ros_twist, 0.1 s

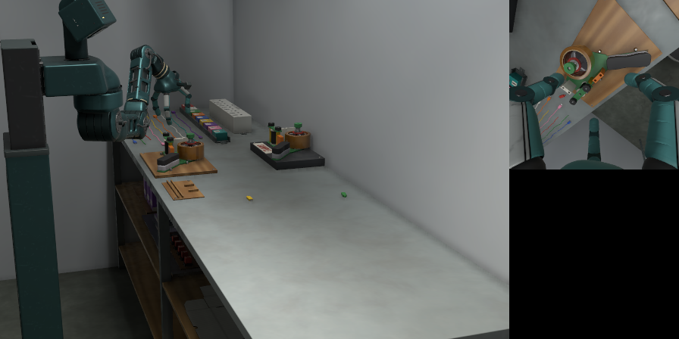R 390 514 992, 15 16 -98, -98 -14 -17, 103, tips 0 -60 152, 52 30 152, -52 30 153. Base. Camera -156 -2062 1526, 30 91 -27, 95 -31 0

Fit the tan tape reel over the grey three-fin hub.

twist: {linear: {x: -0.031, y: -0.020, z: -0.021}, angular: {x: 0.00, y: 0.00, z: 0.00}}
gripper: {position: 0.104}
thumb: {thumb_x: 0.000, thumb_y: 0.000, thumb_z: 0.000}
index: {index_x: 0.000, index_y: 0.000, index_z: 0.000}
middle: {middle_x: 0.000, middle_y: 0.000, middle_z: 0.000}
cmd_vel: {linear: {x: 0.000, y: 0.000}, angular: {z: 0.00}}
